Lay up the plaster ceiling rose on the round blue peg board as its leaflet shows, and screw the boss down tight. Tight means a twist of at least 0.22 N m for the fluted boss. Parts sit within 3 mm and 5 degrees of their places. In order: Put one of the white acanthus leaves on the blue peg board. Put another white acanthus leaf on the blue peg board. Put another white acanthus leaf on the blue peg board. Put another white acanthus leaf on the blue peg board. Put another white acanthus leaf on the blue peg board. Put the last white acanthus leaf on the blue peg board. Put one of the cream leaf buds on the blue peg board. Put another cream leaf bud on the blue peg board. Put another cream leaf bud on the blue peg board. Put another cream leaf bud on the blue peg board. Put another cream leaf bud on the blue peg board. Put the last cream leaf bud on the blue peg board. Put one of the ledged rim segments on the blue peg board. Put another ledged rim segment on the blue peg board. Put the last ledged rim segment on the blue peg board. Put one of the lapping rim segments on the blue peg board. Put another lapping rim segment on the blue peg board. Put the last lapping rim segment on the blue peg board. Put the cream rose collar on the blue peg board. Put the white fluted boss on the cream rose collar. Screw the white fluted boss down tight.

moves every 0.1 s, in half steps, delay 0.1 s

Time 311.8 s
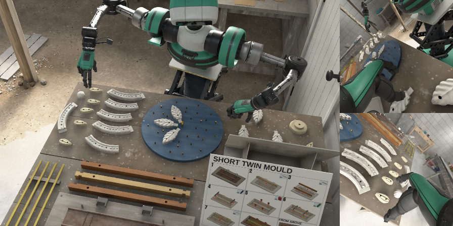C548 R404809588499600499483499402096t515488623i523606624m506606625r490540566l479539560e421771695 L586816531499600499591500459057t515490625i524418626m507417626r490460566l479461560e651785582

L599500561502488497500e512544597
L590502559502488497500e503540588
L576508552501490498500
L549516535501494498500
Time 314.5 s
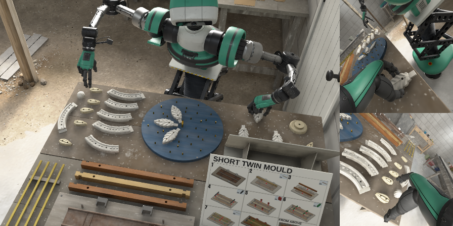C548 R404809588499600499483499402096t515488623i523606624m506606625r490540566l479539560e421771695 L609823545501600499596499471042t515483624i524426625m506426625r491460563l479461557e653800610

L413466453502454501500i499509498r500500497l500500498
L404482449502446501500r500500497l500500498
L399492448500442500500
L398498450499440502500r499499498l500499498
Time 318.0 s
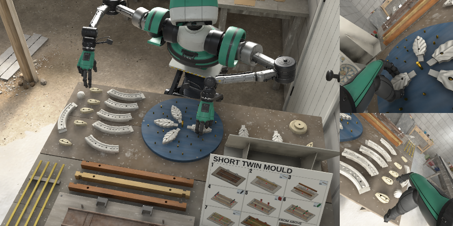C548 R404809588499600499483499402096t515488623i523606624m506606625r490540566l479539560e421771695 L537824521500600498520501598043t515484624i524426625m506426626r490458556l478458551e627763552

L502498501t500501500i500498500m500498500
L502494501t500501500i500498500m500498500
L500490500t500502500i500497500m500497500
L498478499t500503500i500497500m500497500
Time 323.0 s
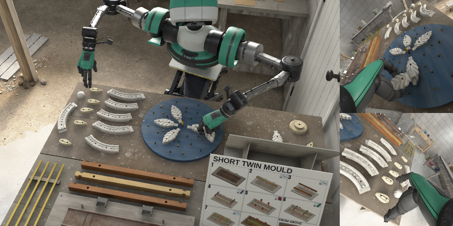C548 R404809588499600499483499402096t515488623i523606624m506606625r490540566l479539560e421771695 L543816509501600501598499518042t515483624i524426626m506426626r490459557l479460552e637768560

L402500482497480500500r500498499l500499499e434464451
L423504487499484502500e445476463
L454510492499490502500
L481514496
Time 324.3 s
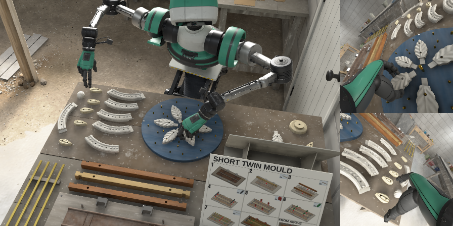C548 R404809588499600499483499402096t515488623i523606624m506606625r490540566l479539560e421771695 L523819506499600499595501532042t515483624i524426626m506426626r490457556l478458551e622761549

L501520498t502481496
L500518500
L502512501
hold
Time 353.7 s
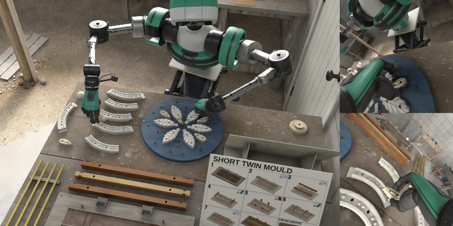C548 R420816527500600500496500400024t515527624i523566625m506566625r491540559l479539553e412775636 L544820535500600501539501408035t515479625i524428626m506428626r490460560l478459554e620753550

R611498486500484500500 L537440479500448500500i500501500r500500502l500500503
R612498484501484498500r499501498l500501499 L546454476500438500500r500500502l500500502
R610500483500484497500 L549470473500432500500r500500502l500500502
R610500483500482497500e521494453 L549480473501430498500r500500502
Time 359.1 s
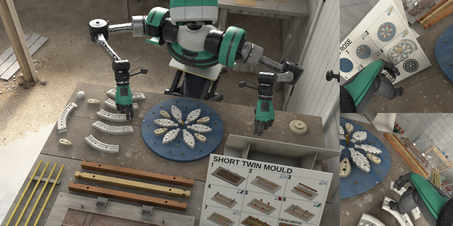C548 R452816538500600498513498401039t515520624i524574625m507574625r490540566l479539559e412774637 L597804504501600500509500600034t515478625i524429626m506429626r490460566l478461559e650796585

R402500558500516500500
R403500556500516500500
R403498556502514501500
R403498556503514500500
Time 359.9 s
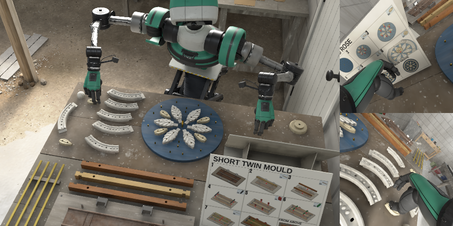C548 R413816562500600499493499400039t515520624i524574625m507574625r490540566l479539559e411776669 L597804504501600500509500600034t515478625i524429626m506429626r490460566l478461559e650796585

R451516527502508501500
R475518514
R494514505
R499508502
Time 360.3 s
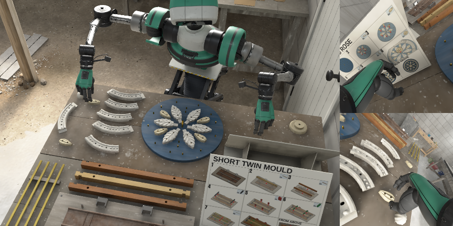C548 R404820567499600499488499401039t515520624i524574625m507574625r490540566l479539559e412777676 L597804504501600500509500600034t515478625i524429626m506429626r490460566l478461559e650796585

hold
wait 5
R501498498
hold
R500498500
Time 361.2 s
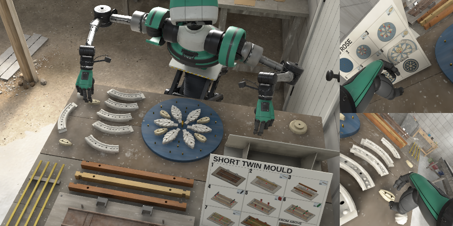C548 R404820567499600499488499401039t515520624i524574625m507574625r490540566l479539559e412777676 L597804504501600500509500600034t515478625i524429626m506429626r490460566l478461559e650796585

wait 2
R500510500
R502522501
R500530503500500497500
R499532502t500502500i500497500m500497500
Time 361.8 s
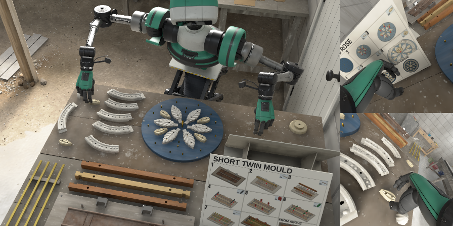C548 R404822567499600500488499401039t515520624i524574625m507574625r490540566l479539559e412777676 L597804504501600500509500600034t515478625i524429626m506429626r490460566l478461559e650796585

R500528500t500505500i500495500m500495500
R500520500i500495500m500495500
R500510500t500504500i500495500m500495500
Rt500504500i500495500m500495500
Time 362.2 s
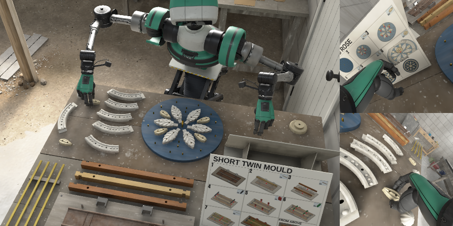C548 R404828567500600499488499401031t515524624i524569625m506570625r490540566l479539559e412778676 L597804504501600500509500600034t515478625i524429626m506429626r490460566l478461559e650796585

Ri500495500m500495500
Rt500499500i500499500m500499500
Rt500505499i499498499m500498499r500500499
R502490501t501511498i499496499m500496498r500500497l500500498
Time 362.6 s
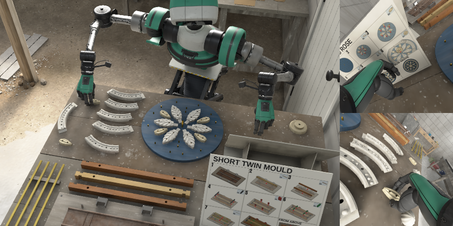C548 R404828567500600499488499401026t515524625i524566626m507566626r490540566l479539559e412778676 L597804504501600500509500600034t515478625i524429626m506429626r490460566l478461559e650796585

R503472500500502500500t501514497i499495499m499495498l501500497
R517452497499508502500r500500497
R542442496502518501500t501513497i499492498m500493498r500500497l501501498
R573448493502528501500r500500497l500500498
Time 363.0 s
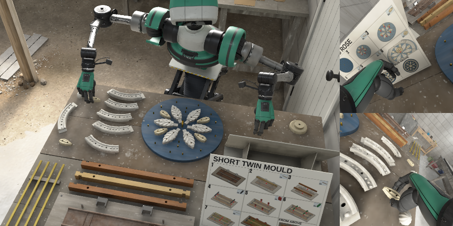C548 R406822567500600499485499401024t515527624i523566626m506566625r490540562l479540557e412777676 L597804504501600500509500600034t515478625i524429626m506429626r490460566l478461559e650796585

R596466490500536500500m500493498r500500497l500500498
R609484489500542500500e489492457
R610494490500544500500r500501497l500501498e489488436
R610498490502546501500
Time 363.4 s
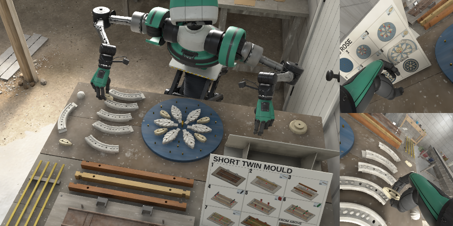C548 R428816564499600499457499410023t515527624i523565626m506565625r490540559l479540554e410775668 L597804505501600500509500600034t515478625i524429626m506429626r490460566l478461559e650796584

R611500488503546500500
R611498488501544498500r499501498l500501498
R611500488501544498500
R611500488500544500500e530486354
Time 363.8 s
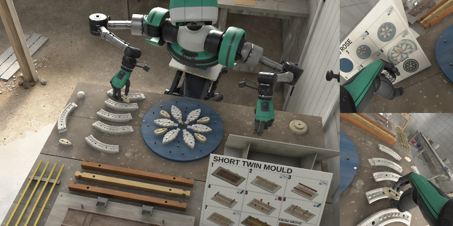C548 R448816562500600499434499425023t515527624i523565626m506565625r490541557l478541552e410774651 L597804504501600500509500600034t515478625i524429626m506429626r490460566l478461559e650796584

R613500487501546498500r500502499e551472349
R613500487503546500500e569450355 L500500500
R611500488503544500500e586432369
R611500488502544501500e600426384
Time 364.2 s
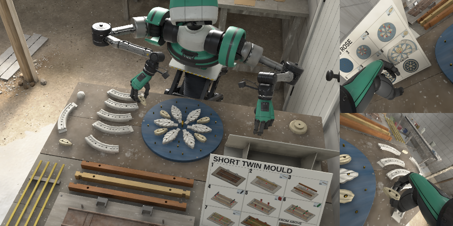C548 R470816559500600500414500449023t515527624i523565626m506565625r490543556l478542551e418768622 L597804504501600500509500600034t515478625i524429626m506429626r490460566l478461559e650796584

R610498487500544500500e611424402
R611498488500546500500e625428417 Le500500500
R611498488500546500500e634434433
R611498488500544500500e638444448
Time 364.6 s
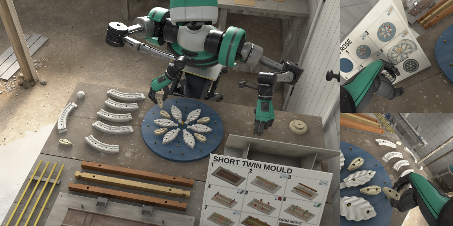C548 R493816556500600500402500478023t515527624i523565626m506565625r490543556l478542551e440753601 L597804504501600500509500600034t515478625i524429626m506429626r490460566l478461559e650796584

R611498488498544499500e627476456
R606500489498542499500e603524455
R596502490500538497500e587542461
R572504492500528497500e569536473
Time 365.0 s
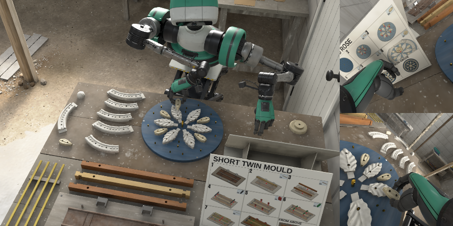C548 R515816554500600499400500508023t515527624i523565626m506565625r490543556l478542551e466749590 L597804505501600500509500600034t515478625i524429626m506429626r490460566l478461559e650796584

R542508496498516499500e541518487
R519512501
R506508499t500513497
hold
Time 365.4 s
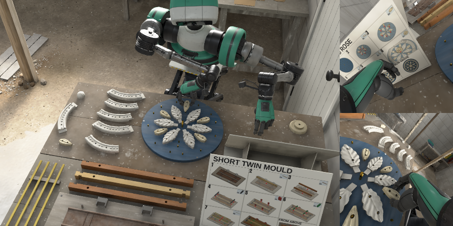C548 R523818553500600499402500519023t515527624i523565626m506565625r490543556l478542551e476754586 L597804505501600500509500600034t515478625i524429626m506429626r490460566l478461559e650796585

hold
hold
hold
R499508502
R497516500497498500500
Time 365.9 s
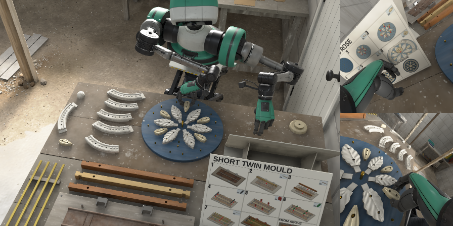C548 R523818553500600499402501519023t515526624i523565626m506565625r490543556l478542551e476754586 L597804504501600500509500600034t515478625i524429626m506429626r490460566l478461559e650796585

R496520502
R498518503e493518495
R499520502e493528493
R500518500e499528492
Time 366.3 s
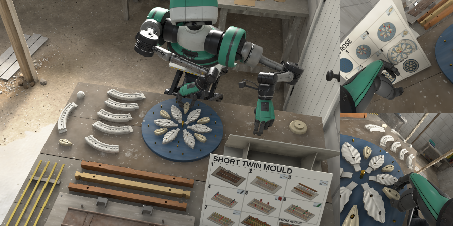C548 R523821553500600498402501518023t515526624i523565626m506565625r490543556l478542551e475756586 L597804504501600500509500600034t515478625i524429626m506429626r490460566l478461559e650795585

R500512500e498516496
hold
hold
hold
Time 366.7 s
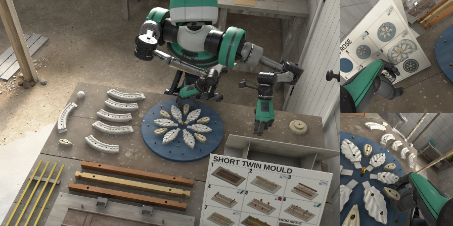C548 R523824553500600498402500518023t515526624i523565626m506565625r490543556l478542551e474760585 L597804504501600500509500600034t515478625i524429626m506429626r490460566l478461559e650796584

hold
R500500500t500507498i500497499m500497499
R500502500t499500500i500499500m500499500
R500500500t500499500i500501500m500501500
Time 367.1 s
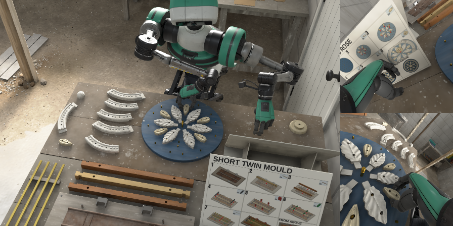C548 R523824553500600498402501518025t514525624i524565626m506565626r490543556l478542551e474760585 L597804504501600500509500600034t515478625i524429626m506429626r490460566l478461559e650796585

R500498500t500499500i500502500m500502500
R500494500t500498500i500503500m500503500
R500488500t500498500i500503500m500503500
R499474502t501497500i500504500m500504500r500498504l501498502
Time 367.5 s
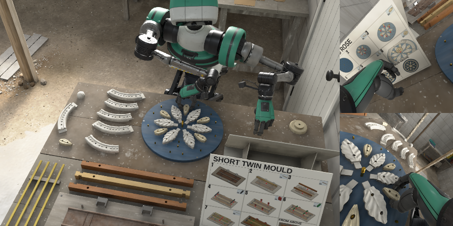C548 R523824553500600498402501518029t514524625i524568626m506568626r490543556l478542551e474760585 L597804504501600500509500600034t515478625i524429626m506429626r490460566l478461559e650796585

R492462501500498500500t501499500i500502500m500502500l501497503
R462450505500494500500t501497500i500505500m500504500r500498507l500498505e461462517
R430446509500488500500e436450528
R402454514500484500500t500498500i500503500r500500503l500500502e418430547
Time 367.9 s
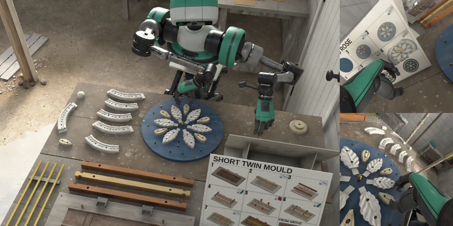C548 R518816553500600497401501515036t515521625i524572626m506572626r490541561l478539555e471756586 L597804504500600500509500600034t515478625i524429626m506429626r490460566l478461559e650796584

R388466519502480501500r500500502l501500502e415418565
R383480520502480501500r500500502e422414579
R381482519502480501500r500500502l501500502e429420589
R382486517503480500500r500500502l500500502e429440592
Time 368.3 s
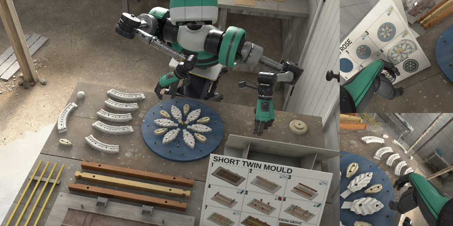C548 R493809557501600497400500499039t515520625i524574626m506574626r490541565l479539558e451736603 L597804504501600500509500600034t515478625i524429626m506429626r490460566l478461559e650796585

R382488517503480500500e420470588
R380492517502478501500e413498585
R380494517502478501500e411514587
R382496517500480500500e418522591
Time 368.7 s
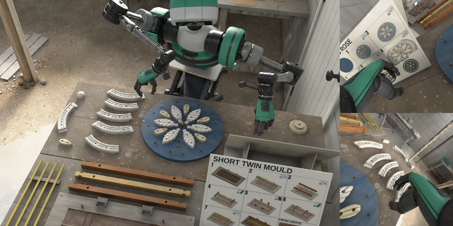C548 R472807561501600498401501486039t515520625i524574626m506574626r490541566l478539559e439733617 L597804504500600500509500600034t515478625i524429626m506429626r490460566l478461559e650796584

R382496517500480500500e424530596
R385496516499480502500e426548597
R384496515499478502500e430566598
R384498515500478503500e437582595
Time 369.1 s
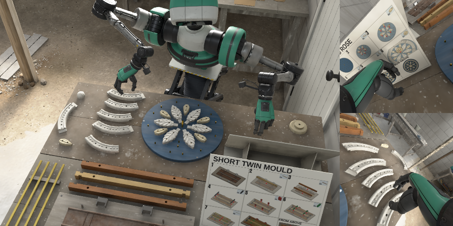C548 R448807564501600499404501472039t515520625i524574626m506574626r490541566l478539559e423740637 L597804504500600500509500600034t515478625i524429626m506429626r490460566l478461559e650796585

R381500516502480501500e450580597
R382500517502480501500e465580591
R381498516499480502500e477580584
R381498516499480502500e487568577
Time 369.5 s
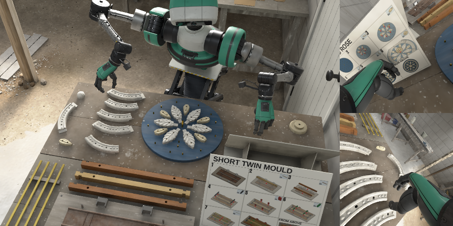C548 R424806568501600500409501458039t515520625i524574626m506574626r490541566l478539559e413756656 L597804504501600500509500600034t515478625i524429626m506429626r490460566l478461559e650796584

R381500516499480502500
R381498516499478502500
R384500515499478502500
R390500513499480502500
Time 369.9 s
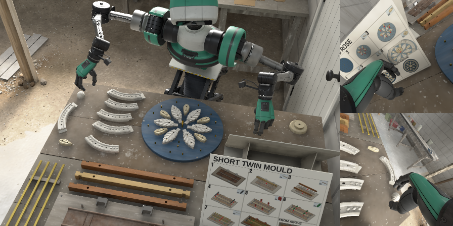C548 R397806573501600500417501443039t515520625i524574626m506574626r490541566l478539559e412769672 L597804505501600500509500600034t515478625i524429626m506429626r490460566l478461559e650795585

R403500512499482502500
R427498509499488502500
R454498506500492500500
R479498502
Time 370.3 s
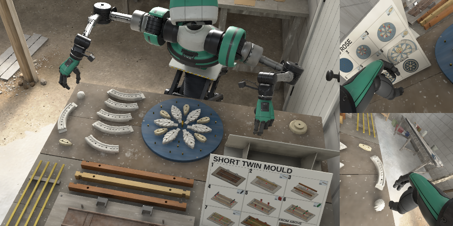C548 R381807575501600500423501436039t515520625i524574626m506574626r490541566l478539559e412772675 L597804505501600500509500600034t515478625i524429626m506429626r490460566l478461559e650795585

hold
R501498498499500502500
R501498498
hold
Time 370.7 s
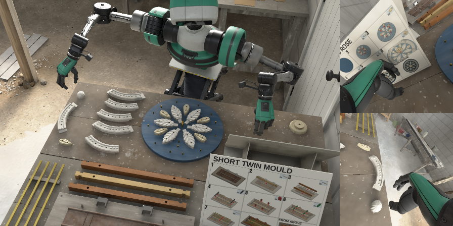C548 R380807575500600500424500435039t515520625i524574626m506574626r490541566l478539559e412772675 L597804504501600500509500600034t515478625i524429626m506429626r490460566l478461559e650795585

B501498504
B504490514
B507479529
L494498501500500500500 B511468544
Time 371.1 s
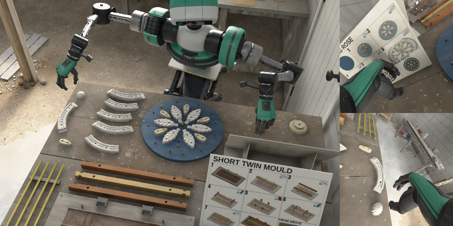C548 R380806571500600500425500433039t515520625i524574626m506574626r490541566l478539559e410772673 L599804506500600500506500600034t515478625i524429626m506429626r490460566l478461559e649795586

R492506501 L492496501 B515459558
B519452568
B521447575
B522446577
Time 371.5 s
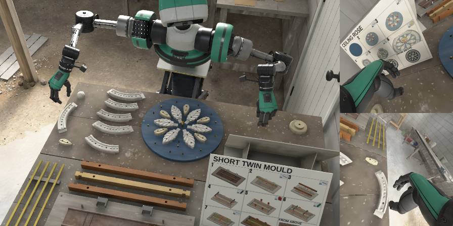C548 R376806543500600500439500420039t515520625i524574626m506574626r490541566l478539559e386772647 L603804521500600500487500599034t515478625i524429626m506429626r490460566l478461559e638796610

B522446576
B520450571
B517455564
B514464552
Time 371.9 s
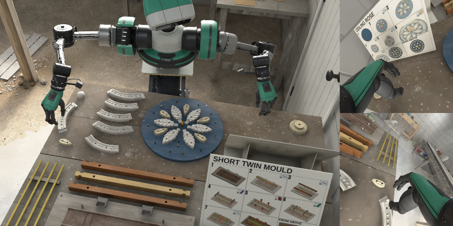C548 R378807515500600500455500411039t515520625i524574626m506574626r490541566l478539559e371772623 L605804534501600500470500595034t515478625i524429626m506429626r490460566l478461559e625796626

B510473538
B505485521
hold
hold
